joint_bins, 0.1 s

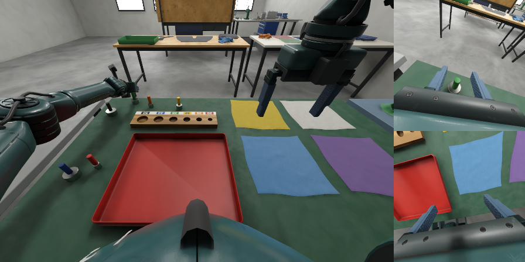R joints 133 50 -104 113 -57 98 -118, 365 -201 258, 0 0 -100, 0 -100 0, 110. L joints 87 26 -107 36 -122 21 51, 811 355 91, 88 13 -46, 15 -99 0, 55. Torso joints 318. Base. Head 0 43. Camera 112 0 431, 73 0 -68, 0 -100 0

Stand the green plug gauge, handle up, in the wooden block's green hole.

128 128 128 128 128 128 128 255 128 127 128 127 129 128 127 128 128 128 128 128 128 128
